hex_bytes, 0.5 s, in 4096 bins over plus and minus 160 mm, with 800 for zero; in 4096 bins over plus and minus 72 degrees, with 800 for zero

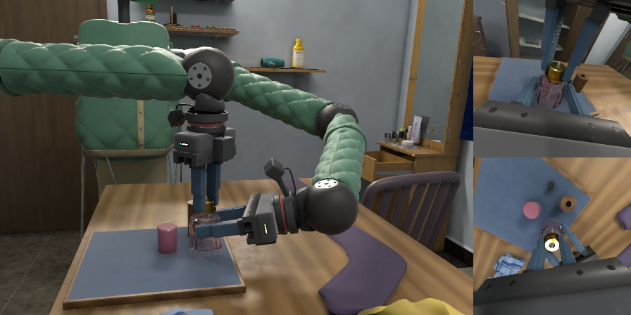R -47 217 621, 0 100 0, 54 0 84, 26. L -44 259 621, -96 22 15, 15 0 99, 55. Base. Camera 324, 0 22 98, 100 -2 0

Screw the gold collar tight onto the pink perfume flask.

8037FD8437FF803A4EFEE800800800800800800977800800800
